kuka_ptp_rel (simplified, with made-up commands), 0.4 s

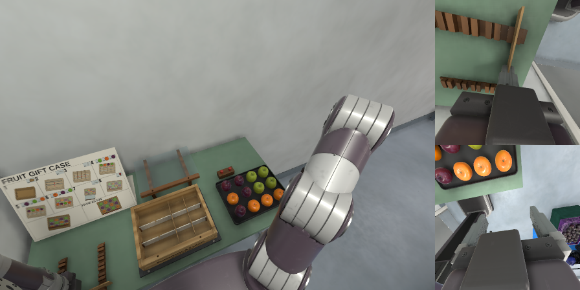R joints 60 23 24 105 0 27 -60, 239 -499 209, 0 0 -100, 0 -100 0, 94. L joints 39 39 50 90 0 1 -129, 292 375 29, -1 0 -100, -100 0 1, 2. Torso joints 808. Base. Camera 15 -33 884, 63 -28 -72, -40 -92 0

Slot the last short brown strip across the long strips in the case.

R: PTP_REL {A1 0.03, A2 -0.02, A3 -0.01, A4 0.00, A5 0.02, A6 0.02, A7 -0.05}
L: PTP_REL {A1 0.07, A2 -1.72, A3 0.51, A4 0.61, A5 -0.47, A6 0.54, A7 0.63}
L: GRIP(0.0)
